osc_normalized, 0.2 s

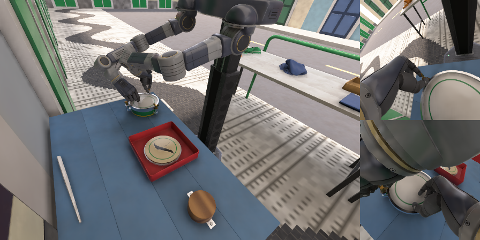R 464 -47 66, -31 -12 -94, -39 92 1, 13, tips 20 27 123, 16 67 123, 6 44 73, -10 40 64, -22 39 59. L 372 -107 79, 0 0 -100, 83 56 0, 1, tips 26 -37 123, 15 -61 125, 7 -44 64, -10 -41 57, -21 -41 52. Base. Camera 639 748 577, -40 -66 -64, -88 47 7

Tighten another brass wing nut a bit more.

[-0.002, -0.002, -0.001, 0.000, 0.000, 0.000, 0.52, 0.000, 0.000, 0.000, 0.000, 0.000, 0.000, 0.000, 0.000, 0.000, 0.000, 0.000, 0.000, 0.000, 0.000, 0.000, 0.000, 0.000, 0.000, 0.000, 0.001, 0.132, 0.96, -0.001, 0.015, 0.004, -0.007, -0.018, 0.001, 0.001, 0.000, 0.021, 0.002, 0.002, 0.015, -0.004, -0.002, 0.011, 0.000, 0.000, 0.000]
